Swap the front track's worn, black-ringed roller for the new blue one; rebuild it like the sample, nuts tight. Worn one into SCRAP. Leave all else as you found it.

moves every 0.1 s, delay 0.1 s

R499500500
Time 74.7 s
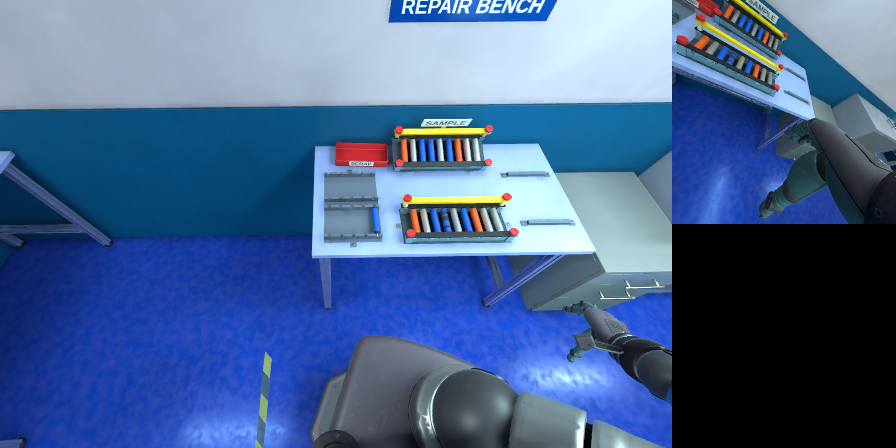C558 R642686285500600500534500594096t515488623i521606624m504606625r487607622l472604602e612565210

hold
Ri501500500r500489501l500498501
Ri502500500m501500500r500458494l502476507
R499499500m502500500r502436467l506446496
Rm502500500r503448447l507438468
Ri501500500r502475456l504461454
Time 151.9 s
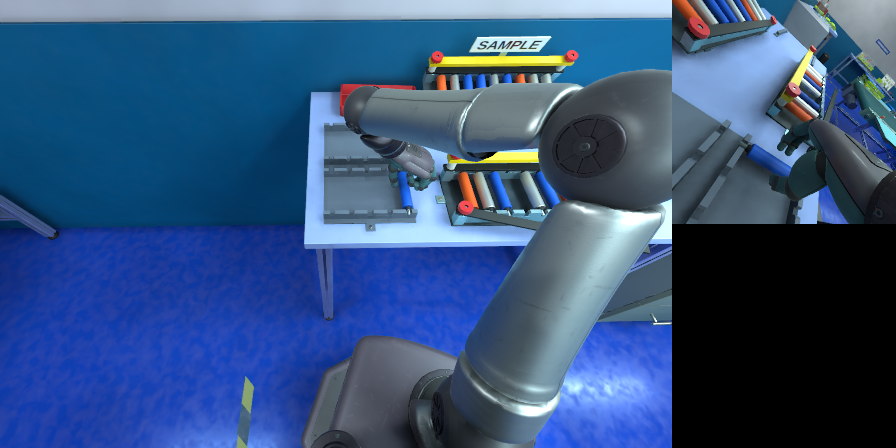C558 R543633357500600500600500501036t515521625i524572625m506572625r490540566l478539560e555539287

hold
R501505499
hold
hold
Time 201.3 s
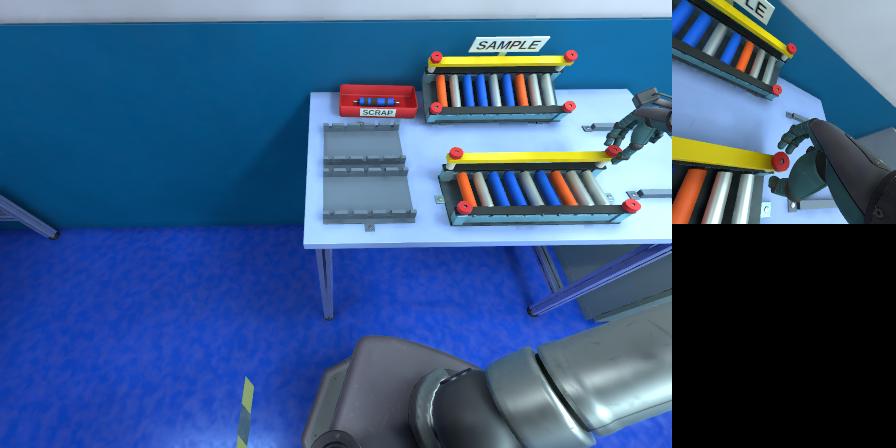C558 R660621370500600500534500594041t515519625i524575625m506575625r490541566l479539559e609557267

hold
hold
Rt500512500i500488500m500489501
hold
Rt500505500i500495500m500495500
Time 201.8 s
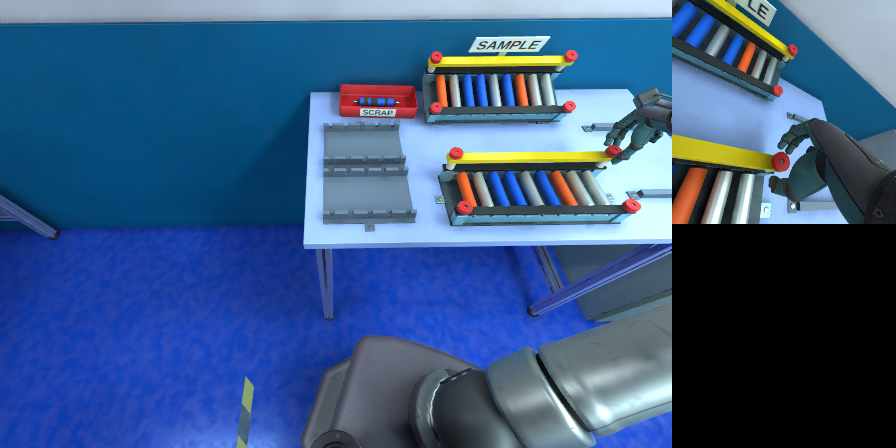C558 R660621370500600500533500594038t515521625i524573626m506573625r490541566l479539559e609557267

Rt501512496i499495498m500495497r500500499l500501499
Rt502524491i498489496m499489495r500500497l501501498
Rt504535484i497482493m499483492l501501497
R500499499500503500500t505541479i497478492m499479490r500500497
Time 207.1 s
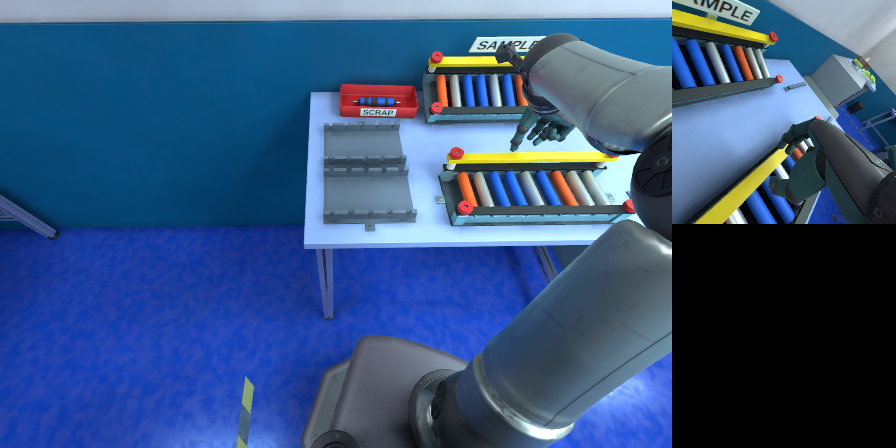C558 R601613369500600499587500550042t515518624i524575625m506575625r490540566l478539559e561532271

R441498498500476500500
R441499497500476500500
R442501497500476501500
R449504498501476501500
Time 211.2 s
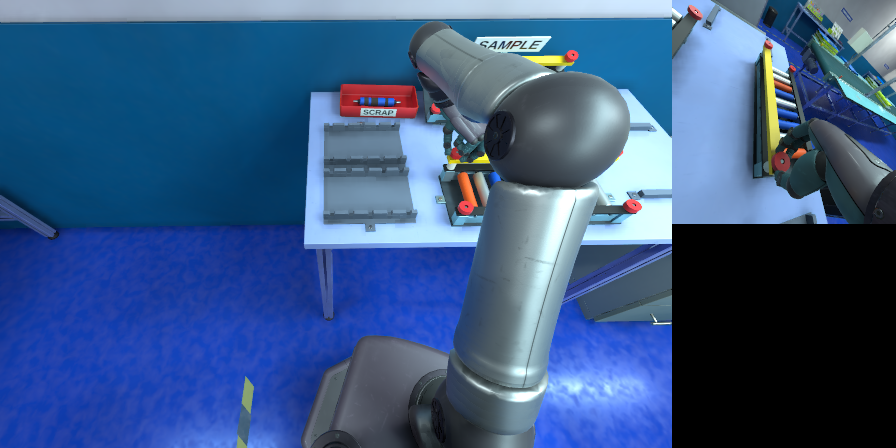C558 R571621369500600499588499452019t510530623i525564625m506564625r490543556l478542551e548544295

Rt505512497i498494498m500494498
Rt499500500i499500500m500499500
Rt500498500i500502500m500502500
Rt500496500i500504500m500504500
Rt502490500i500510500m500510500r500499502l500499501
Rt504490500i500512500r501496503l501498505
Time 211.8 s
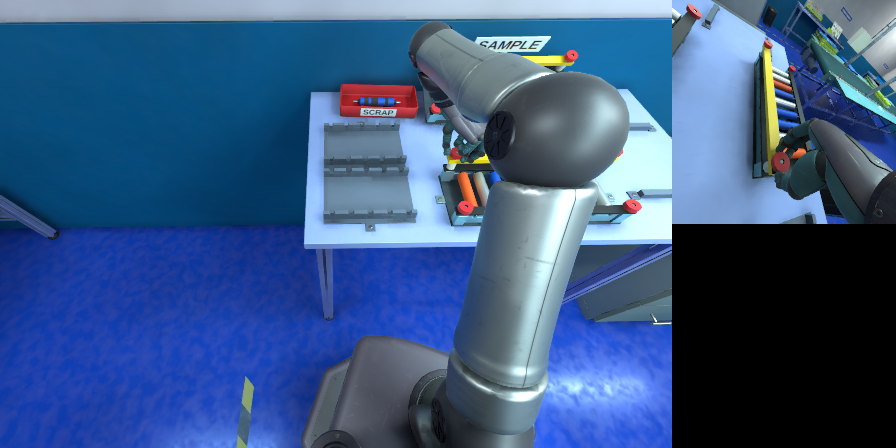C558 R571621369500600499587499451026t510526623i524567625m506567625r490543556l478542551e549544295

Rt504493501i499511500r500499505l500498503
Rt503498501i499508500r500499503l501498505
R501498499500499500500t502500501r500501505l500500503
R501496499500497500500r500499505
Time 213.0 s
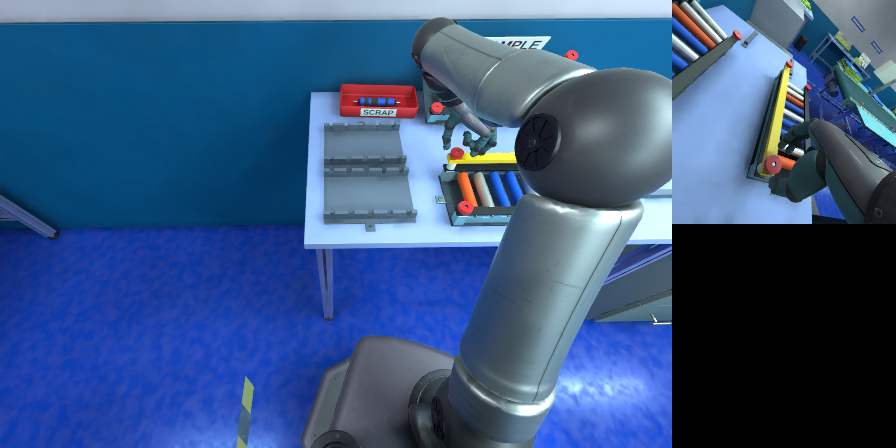C558 R571615367500600499599500485042t515518625i523575626m506575625r490540566l479540559e550536282

R509499473501476500500
R510505472500476500500
R509511473500475500500
R509516475500475500500
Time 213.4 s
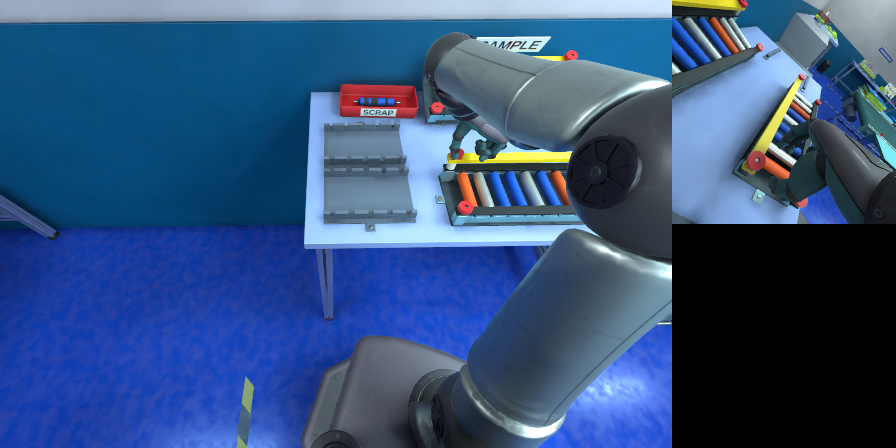C558 R574615360500600500600500508042t515518625i523575626m506575625r490540566l479540559e551532272

R507519477500475500500
R506519479500476500500
R505518483500476500500
R504515488501476500500
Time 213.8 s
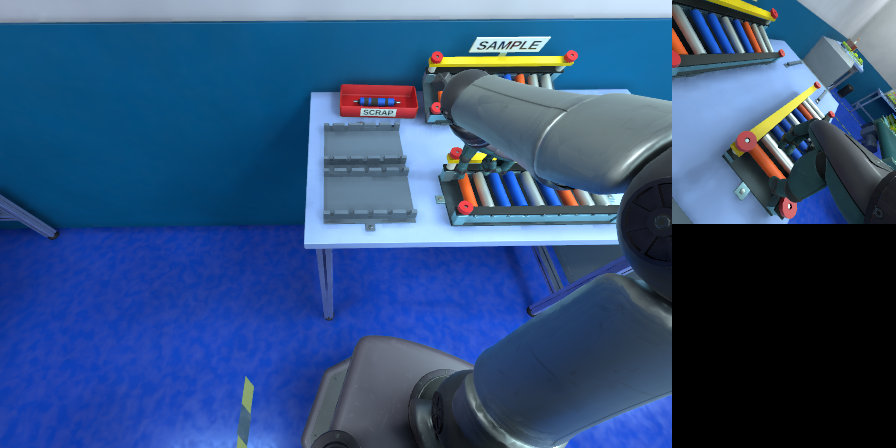C558 R576620353500600499594501535042t515518625i523575626m506575625r490540566l479540559e551529262

R503513493501476500500
R501511496501476500500
R501510498500476500500
R500510499500476500500
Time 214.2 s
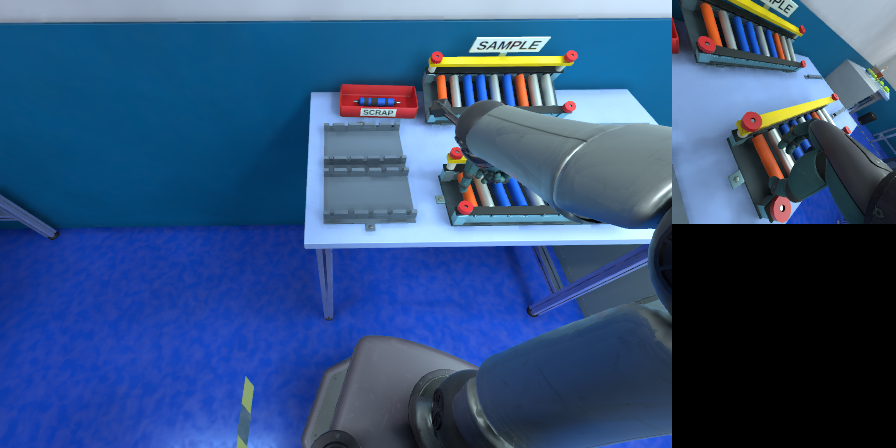C558 R577625351500600499581500558042t515518625i523575626m506575625r490540566l479540559e551528256

R501509499500477500500
R500508499501479500500
R500506499501484500500
R500503499501490500500
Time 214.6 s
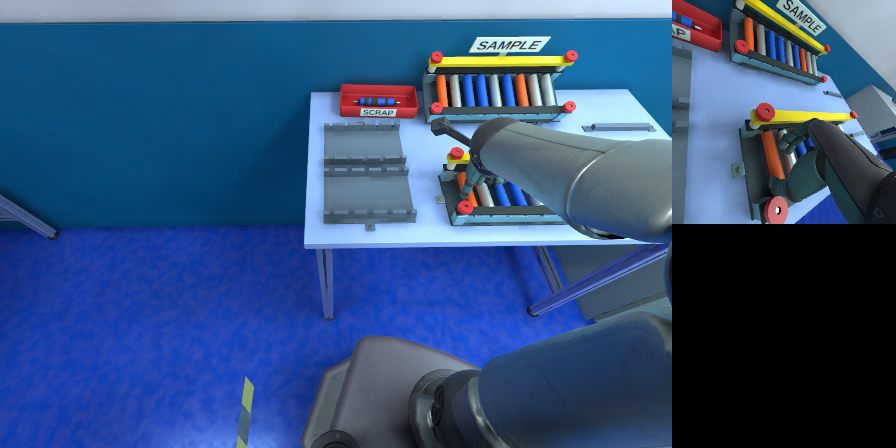C558 R577629350500600499562501579042t515518625i523575626m506575625r490540566l479540559e552527254

R501501499
hold
hold
hold
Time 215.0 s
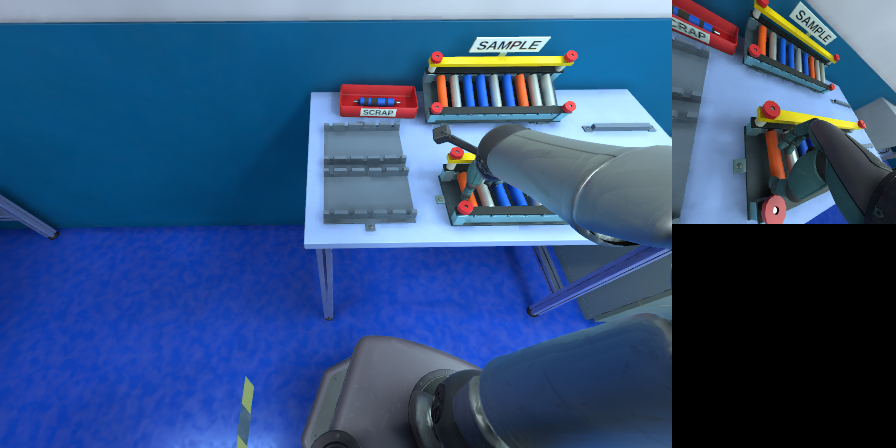C558 R577629350500600500557500582042t515518625i523575626m506575625r490540566l479540559e552527254

hold
hold
hold
R501500498
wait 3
R499499496
R500499491
R506499485
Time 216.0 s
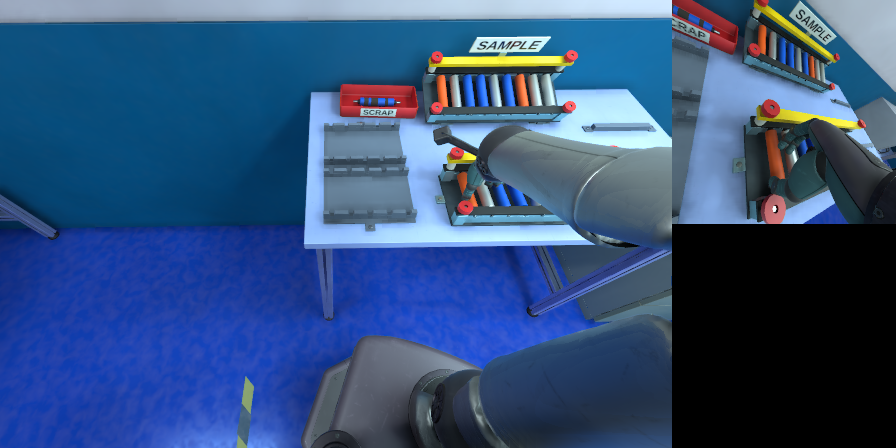C558 R577629350500600500557500582042t515518625i523575626m506575625r490540566l479540559e552527254

R512499479
R510500473
R500500469t498494500
R486500474t499491501
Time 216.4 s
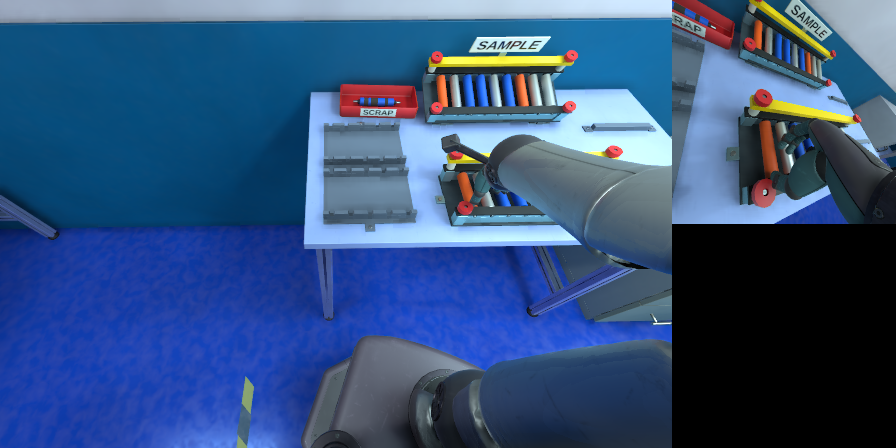C558 R580629344500600500557500582034t514526624i523575626m506575625r490540566l479540559e551527249

R476500483t501489501
R473500499t503491501
R477500512t505495500
R488500522
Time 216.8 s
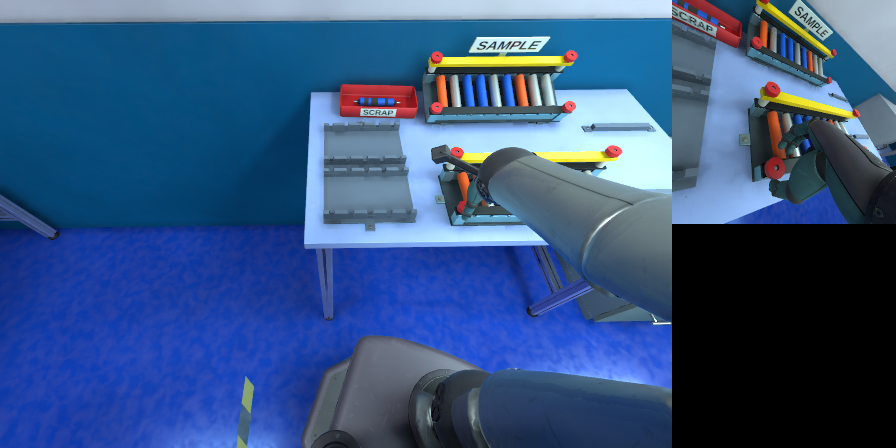C558 R573629340500600500557500582047t514514625i523575626m506575625r490540566l479540559e549527244

R501500526t502502500
R515500521500500501500t500505500
R525500512t499507500
R528500497t498508500
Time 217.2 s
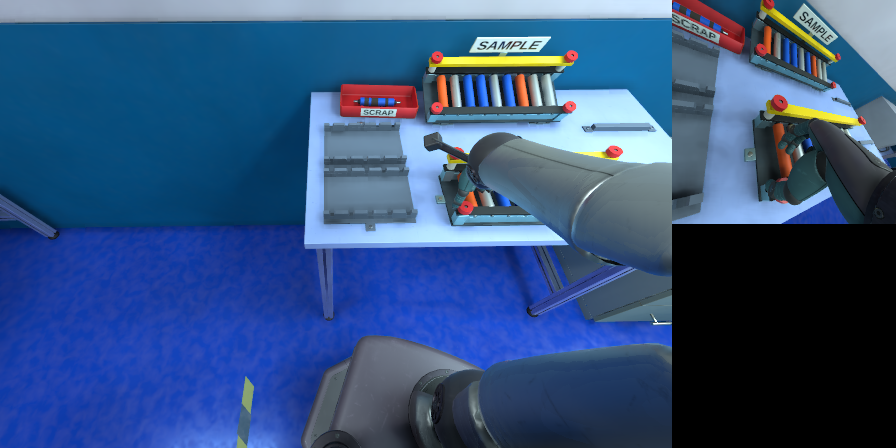C558 R573629347500600500557500582047t519513625i523575626m506575625r490540566l479540559e551527250

R525500483t494507499
R512501472t491503500
R497501469t492496500
R482501477t495493501
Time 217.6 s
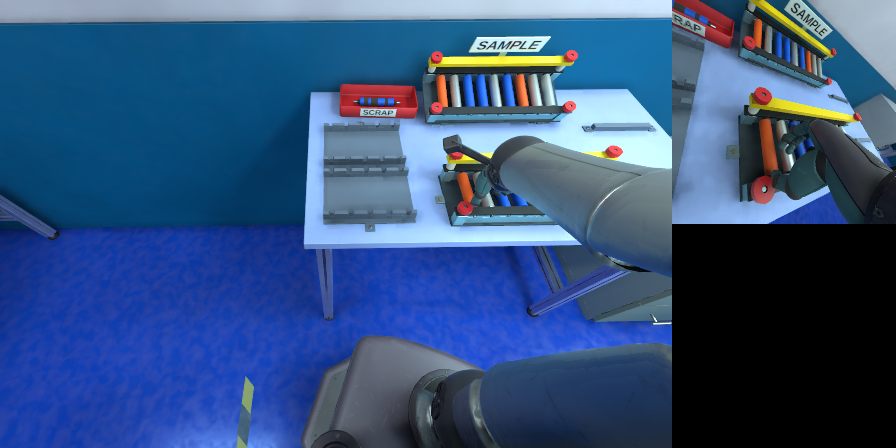C558 R579630342499600500557501582034t512526623i523575626m506575625r490540566l479540559e550527247

R475500487t499492501
R476499492t502493501
R482498492t505495501
R490498493t505497500
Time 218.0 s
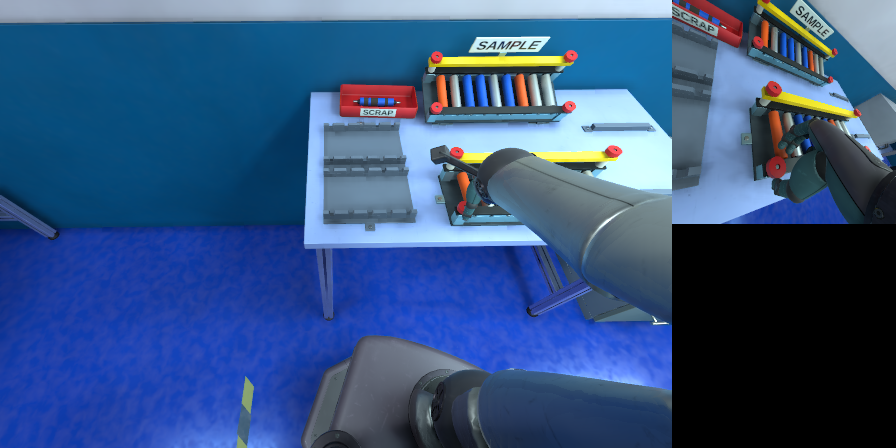C558 R573629338500600500557500582042t511518624i523575626m506575625r490540566l479540559e548526243

Rt503500500
R499500497t502502500
hold
hold
hold
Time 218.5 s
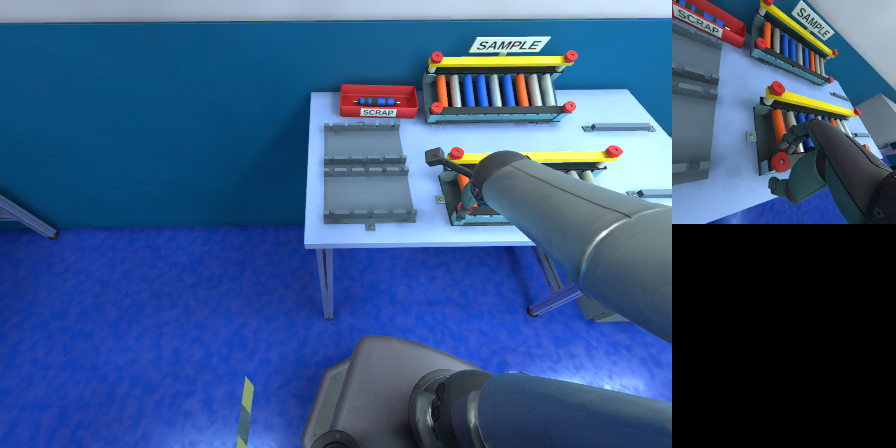C558 R571629337500600500557500582042t515518625i523575626m506575625r490540566l479540559e548526241

Rt500512500i500488500m501488500
hold
Rt500502500i500497500m500498500
Rt501514496i499493498m499495498r500500499
Rt502527490i498487495m499489495r500500497l500500497
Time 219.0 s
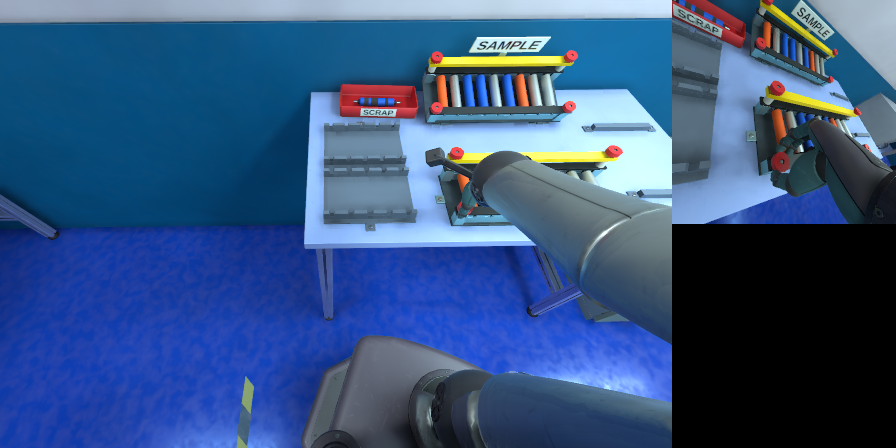C558 R571629337499600500557501582027t515526625i524567626m506568625r490540566l479540559e547526241

Rt504540482i498479493m499480492
R500499500500503500500t506545476i497476490m499478489r500500497
R501499499500508500500t505543477i497477491m499479490r500500497l501501498
R501499499500519500500t505541479i497479492m500481491l501501498
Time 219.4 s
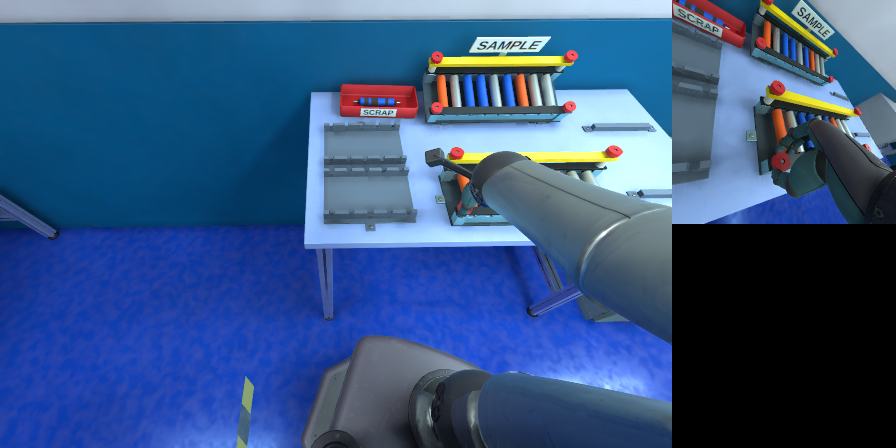C558 R571629337499600500557501582020t516530624i524564625m505565624r490540563l479540556e548526241

R501499499500532500500t504537483i498481493m501483493r500500497l501501498
R501499500500543500500t503532486i497483494m501485494r500500497l500500498
R501499500500550499500t502527489i497486495m500487495l500500498
R501499500500554499500t501522492i497489497m501489496r500501497l500500498
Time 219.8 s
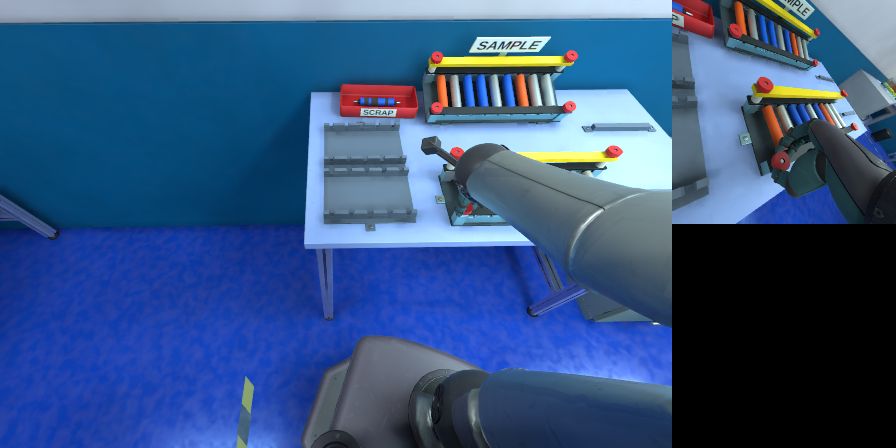C558 R571629337499600499578501563020t516530624i525564625m505565625r490540560l479541554e549527245

R501499499500555499500t501519494i498490497m501491497l500501498
R501499499500556499500t500518494i498491497m500492497
R501499499500556500500t501517495i499491498r500501499e510512549
R501499499500556500500t501518494
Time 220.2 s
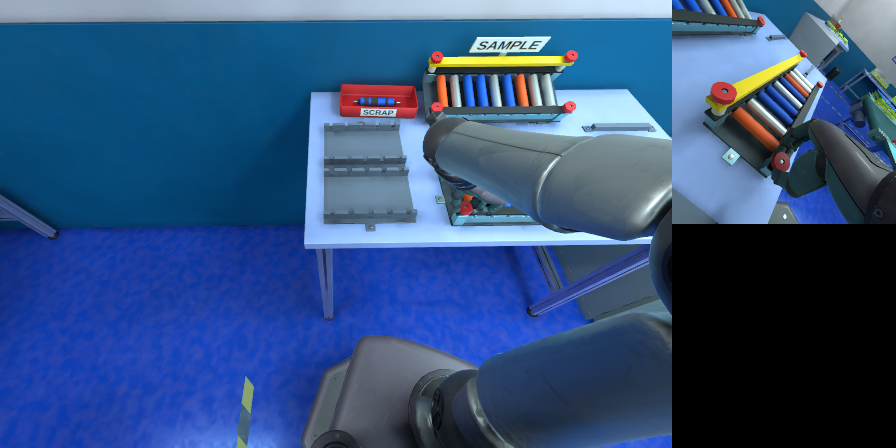C558 R571629337500600500600500501021t515529624i523565625m506565625r490541557l478541551e553529262

R501499498500556500500t502523492i499489497m500490496r499502499
R500500498499553500500t502524492
R500499498499548500500
R500499498499537500500t503523492
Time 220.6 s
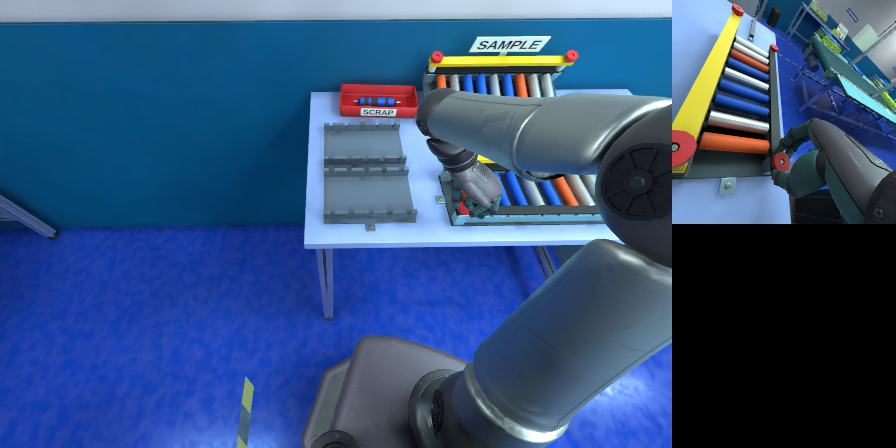C558 R571629337500600500583500444021t514529624i524564625m507566625r490543556l478542551e555533275

R500499498500523500500
hold
Rt504522493
hold
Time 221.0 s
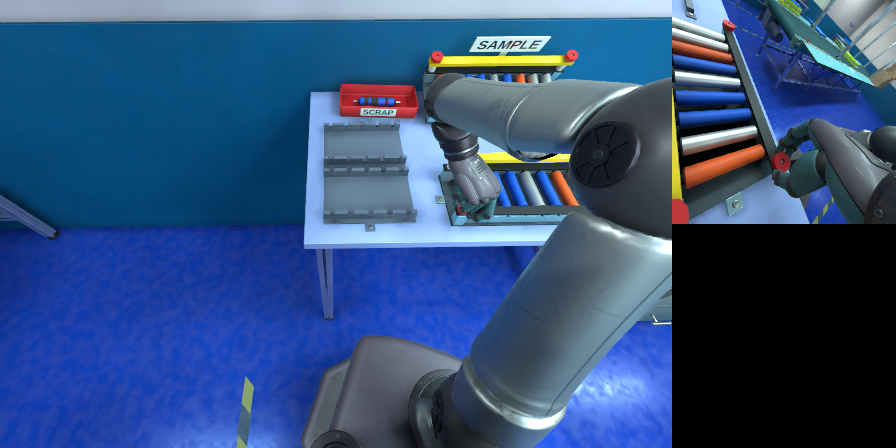C558 R571629337501600500566500424021t514529624i525564625m507566625r490543556l478542551e555535279

hold
R500499498500505500500
R500499498500511500500t504521493i498491497
R500499498500522501500
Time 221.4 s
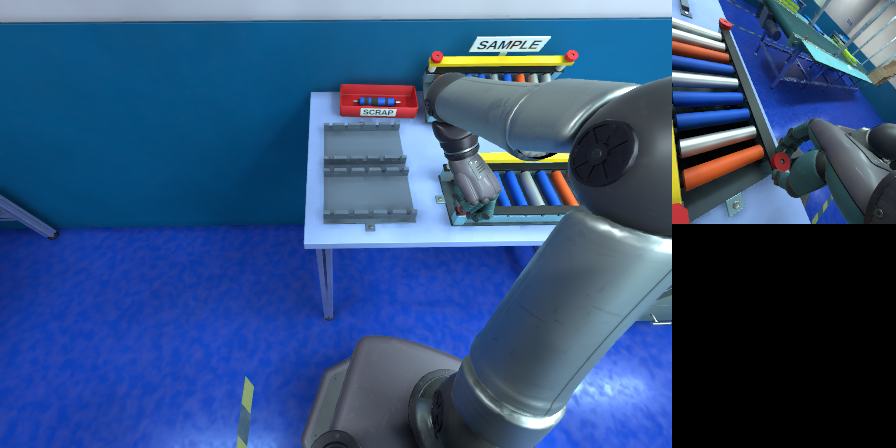C558 R571629337501600500564500423021t515529624i525564625m507566625r490543556l478542551e555535279

R500499498500531501500
R501499498500536501500e510509515
R500499498500535500500
R500499498500525500500t505522493i497490497
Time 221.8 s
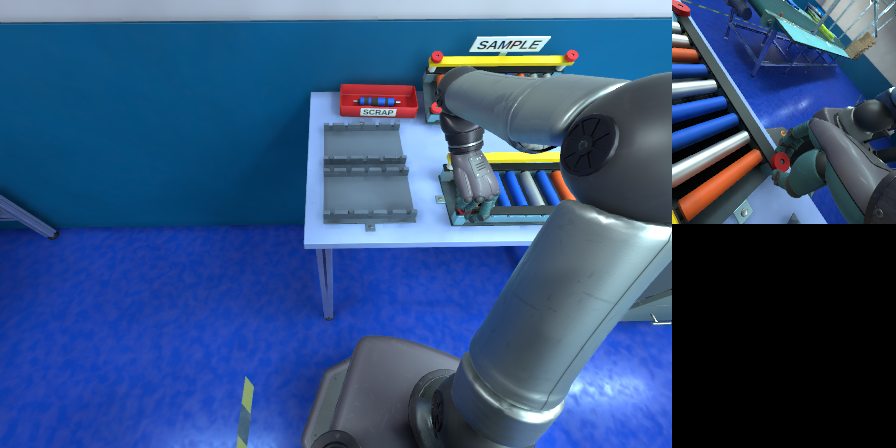C558 R571629337500600500540500408021t514529624i525564625m507566625r490543556l478542551e557537283

hold
hold
hold
Rt508523493
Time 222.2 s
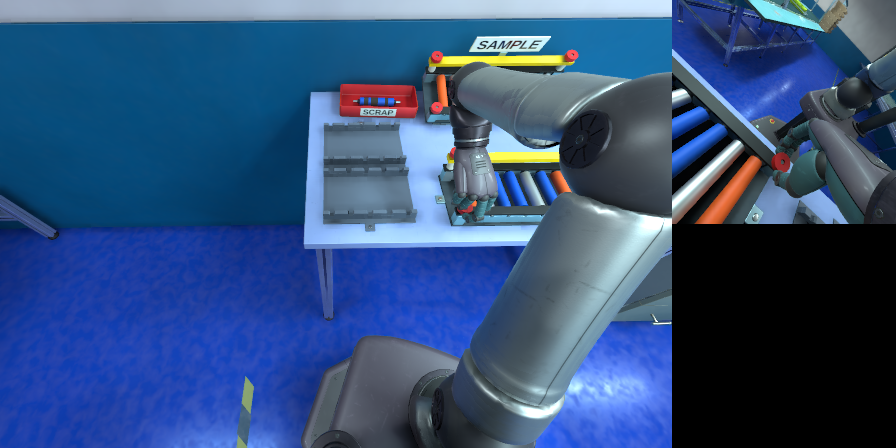C558 R571629337501600500520499402021t513529624i524563625m507566625r490543556l478542551e558539285

hold
R499499498500491501500
R499499498500474501500
R499499498500468501500
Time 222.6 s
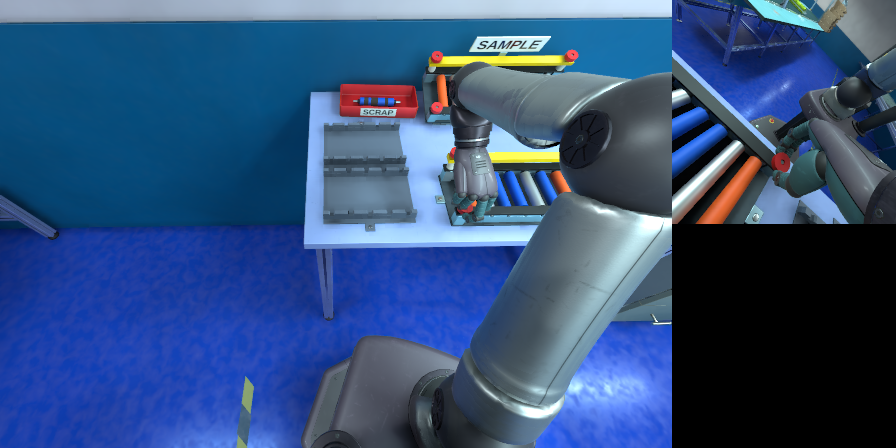C558 R571629337500600499523499403021t514529624i524564625m507566625r490543556l478542551e558538285

R499499498501474500500
Rt505522493
Rt502521493m499492497
hold
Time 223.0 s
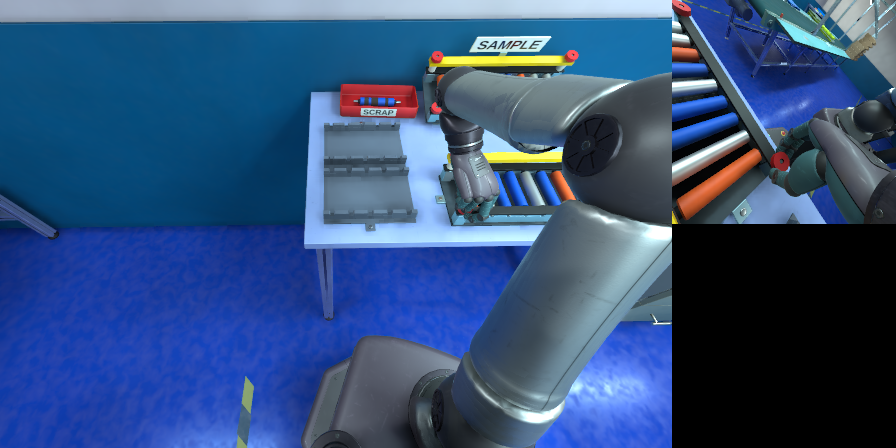C558 R571629337500600500547500412021t519529624i523565626m506564625r490543556l478542551e557537282

R501499499500499500500
Rt500515496i499492498m500495498
Rt500505499i500497499m500498499
Rt500499500i500501500m500501500
Rt500497500i500503500m500503500
Rt500495500i500505500m500505500
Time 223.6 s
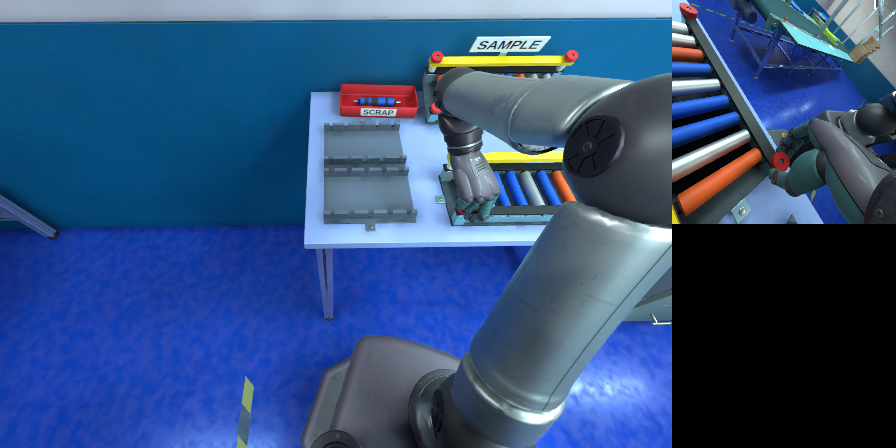C558 R571629337500600500548500412024t519527625i523566626m506565625r490543556l478542551e557537282

Rt498488499i500513499m500513500r500500503l500499501
Rt497490500i500510500m501510501r500499504l501498505
Rr500498507l500499504
Rt498498500r500499504l500499503
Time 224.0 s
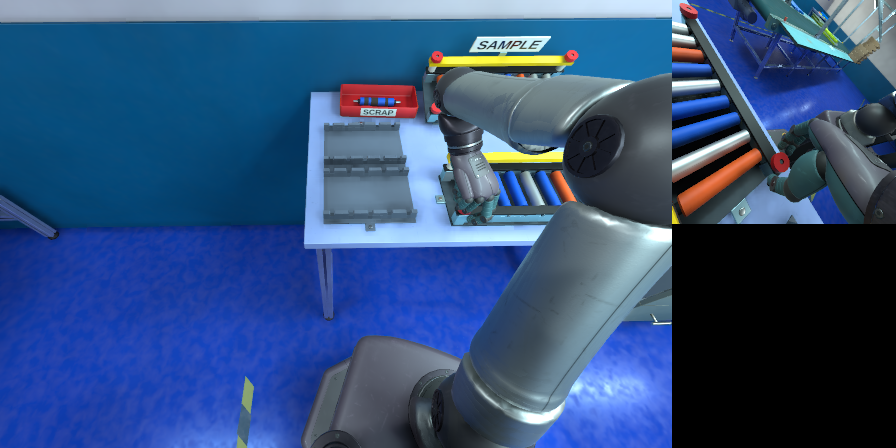C558 R571629337500600500548500412046t517517624i523578625m506577625r490542559l479540554e556537282

Rt499500500r500501503l500500502
Rr500500502
R500496499r500500502l501500502
R500491498
R501481495r500500502l500500502
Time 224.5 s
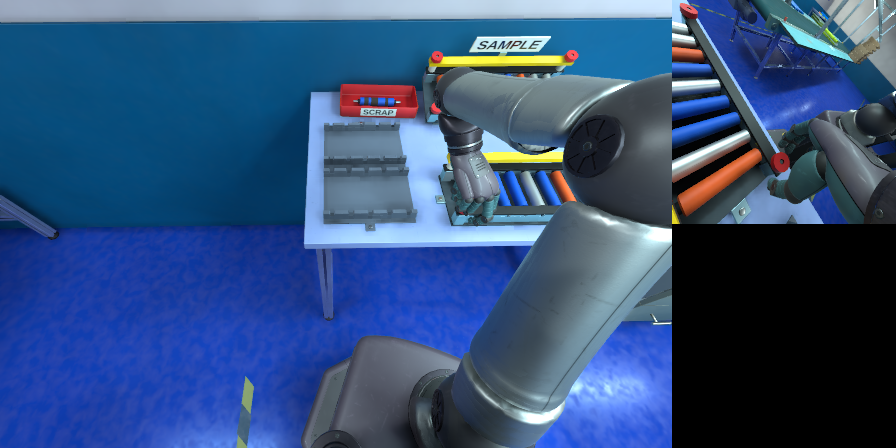C558 R571629337500600500548500412047t516516625i523578626m507577626r490541564l478540557e556536282

R501471490
R501461479r500499501
R501455469r500499501
R501454461
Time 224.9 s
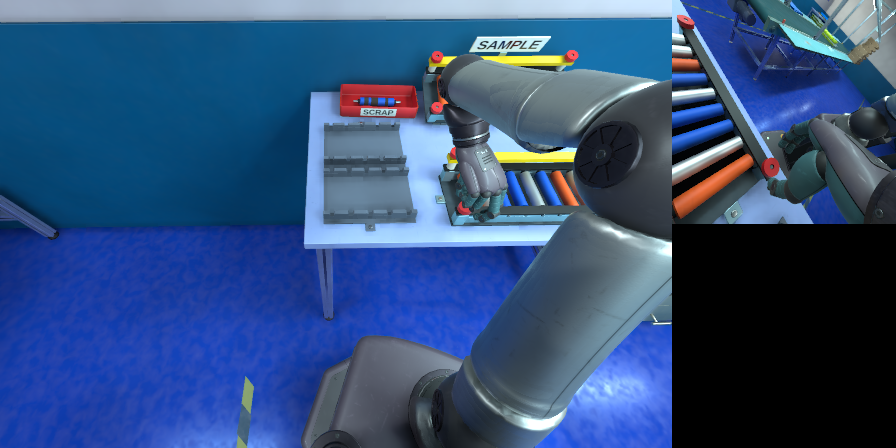C558 R571621335500600500548500413047t516516625i523578626m507577626r490541566l478540559e555534277

R501458461l501499501
R501471471
hold
R500494493
